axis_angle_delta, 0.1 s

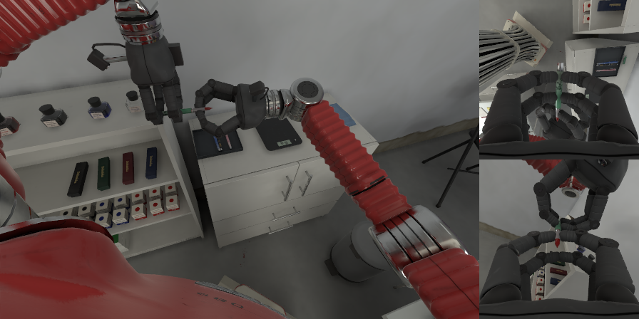R 359 288 1207, -60 80 -2, 67 52 53, 2, tips 18 -11 131, 18 8 131, -18 6 130, -18 -6 130. L 321 321 1213, 1 -1 -100, 79 61 0, 3, tips 19 10 130, 18 -9 130, -18 -10 130, -18 10 130. Camera 83 36 1490, 56 30 -77, 47 -88 0

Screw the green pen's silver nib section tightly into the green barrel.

right position: -0.7 -0.5 -0.3; rotation: -0.59 0.81 -0.02 27.3; gripper: 0.0; thumb: 0.0 0.6 -0.3; index: 0.0 -1.0 -0.5; middle: 0.0 -0.7 -0.3; ring: 0.0 0.7 -0.3
left position: 0.0 0.0 0.0; rotation: -0.21 -0.08 0.97 0.2; gripper: 0.0; thumb: 0.0 -0.4 -0.2; index: 0.0 0.7 -0.5; middle: 0.0 0.9 -0.5; ring: 0.0 -0.8 -0.5
